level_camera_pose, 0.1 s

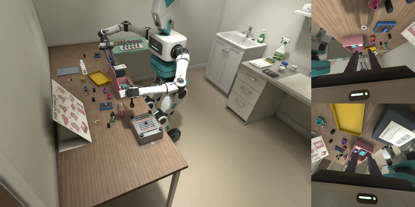R -354 770 1499, 35 75 -56, 74 15 66, 36. L -191 797 1074, -37 56 74, -89 1 -45, 36. Base. Camera 953, 3 64 77, 100 -5 0
R411692625535575444574515566036 L452699519463556574411501455036 B500500500

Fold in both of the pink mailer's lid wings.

R407695623537568437581510558036 L452699518463556574411500455036
